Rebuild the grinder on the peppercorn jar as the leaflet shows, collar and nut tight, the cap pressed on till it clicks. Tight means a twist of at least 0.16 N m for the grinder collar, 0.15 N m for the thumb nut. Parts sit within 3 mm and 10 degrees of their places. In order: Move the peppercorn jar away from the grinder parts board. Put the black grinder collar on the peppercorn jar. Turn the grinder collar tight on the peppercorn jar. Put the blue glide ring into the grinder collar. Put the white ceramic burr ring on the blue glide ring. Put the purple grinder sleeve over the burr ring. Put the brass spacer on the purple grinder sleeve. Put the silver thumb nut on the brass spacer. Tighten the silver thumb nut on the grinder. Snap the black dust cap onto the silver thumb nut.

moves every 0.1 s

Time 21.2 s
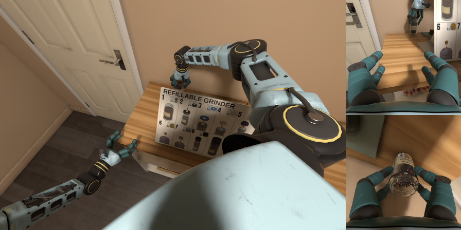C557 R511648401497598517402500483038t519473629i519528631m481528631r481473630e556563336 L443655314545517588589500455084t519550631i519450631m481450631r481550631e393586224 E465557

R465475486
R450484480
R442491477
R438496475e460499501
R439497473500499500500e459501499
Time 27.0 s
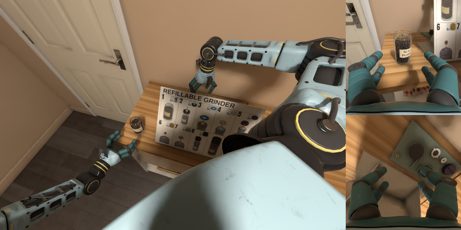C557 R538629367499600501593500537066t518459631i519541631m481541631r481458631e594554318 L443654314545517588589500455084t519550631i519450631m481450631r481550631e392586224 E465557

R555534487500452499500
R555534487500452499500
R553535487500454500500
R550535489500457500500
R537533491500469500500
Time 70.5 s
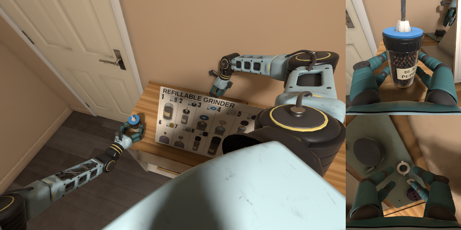C557 R566653384500600500573500569036t519474631i519526631m481526631r481474631e590562321 L452659334544517588589500455049t518532631i519467631m481466631r481532631e406592239 E465557

hold
hold
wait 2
R498499499
hold
hold
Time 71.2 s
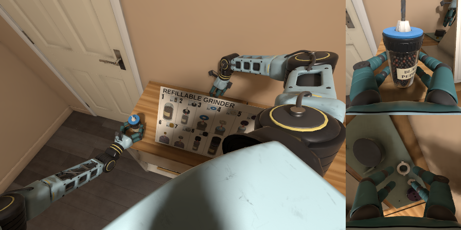C557 R566653384500600500573500569036t519474631i519526631m481526631r481474631e589562321 L452659334544517588589500455049t518532631i519467631m481466631r481532631e406592240 E465557

hold
hold
R500506499
R500513499
R500519499e490505507
R499521499501499500500
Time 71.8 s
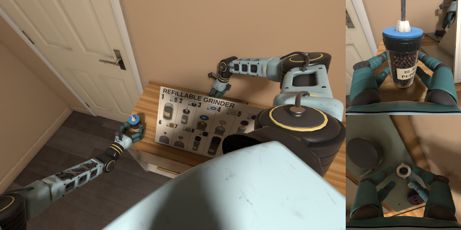C557 R566658384500600500573500569036t519474631i519526631m481526631r481474631e588563322 L452659334544517588589500455049t518532631i519467631m481466631r481532631e406592240 E465557

R499521499
R500520499
R500513499
R500506499
hold
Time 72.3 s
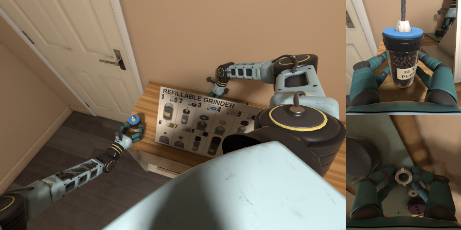C557 R566665384500600500572500569036t519474631i519526631m481526631r481474631e585566324 L452659334544517588589500455049t518532631i519467631m481466631r481532631e406592240 E465557

hold
hold
Rt500505500i500495500m500495500r500505500
hold
Rt500506500i500495500r500505500
Rt500506500i500495500m500495500r500505500
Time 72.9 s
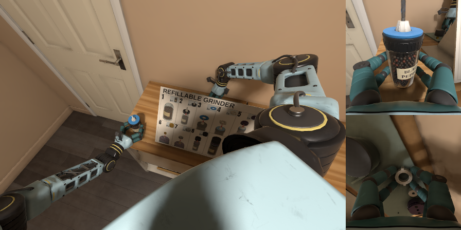C557 R566665384500600500572500569026t519479631i519522631m481522631r481479631e585566324 L452659334544517588589500455049t518532631i519467631m481466631r481532631e406592240 E465557

Rt500506500i500495500m500495500r500505500
Rt500506500i500495500r500505500
Rt500506500i500495500m500495500r500505500
Rt500501500i500495500m500501500r500506500
Rt500504498i500494498m500494498r500506498
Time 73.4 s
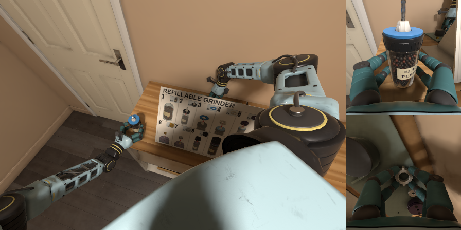C557 R566665384500600500572500569016t519485632i519517632m481519631r481484632e585566324 L452659334544517588589500455049t518532631i519467631m481466631r481532631e406592240 E465557

Rt500509496i500486494m500485494r500514494
Rt500515493i500478490m500477490r500521490
Ri500478490m500477490r500521490
R499493499i500479490
R499483499
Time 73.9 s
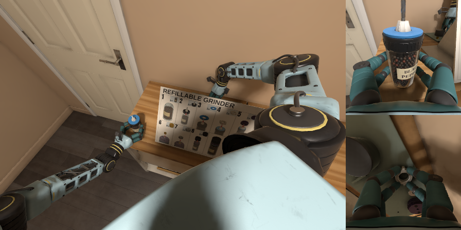C557 R566663384500600501572500569006t520489629i519512630m481513629r481487630e585566324 L452659334544517588589500455049t518532631i519467631m481466631r481532631e406592240 E465557

R492471500m500482492r500520490
R480464502m500482492
R466462504
R453465505
R445469506
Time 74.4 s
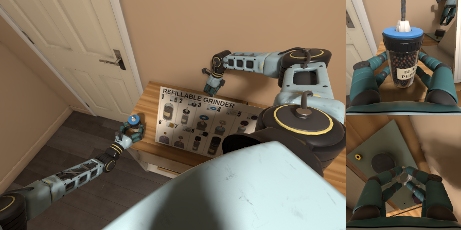C557 R554649386500600501572500569005t520492628i519513630m481514630r481489629e586561323 L452659334544517588589500455049t518532631i519467631m481466631r481532631e406592240 E465557

R441471506
R441472506
R440472506
R440472507
R440472507
